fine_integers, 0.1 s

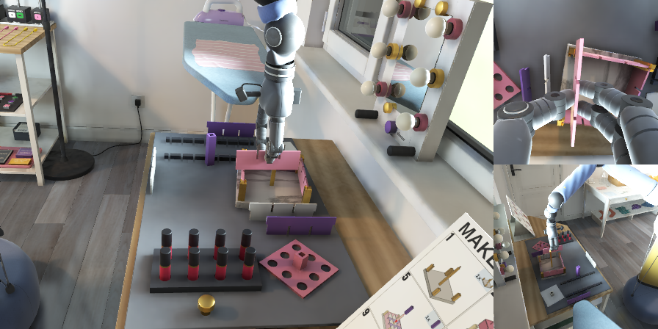R 469 -925 916, 7 2 -100, 70 71 6, 0, tips 0 -11 176, 15 10 178, -15 10 178. Base. Camera -220 -1343 1337, 71 49 -50, 61 -78 11
46913,-92460,91559,11786,28452,648,0,0,-1077,17594,1517,1029,17754,-1517,978,17785,0,0,0

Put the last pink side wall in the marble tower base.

47527,-94682,89960,13147,27754,593,0,0,508,16802,1517,-118,17233,-1517,-307,17196,-4,4,-3
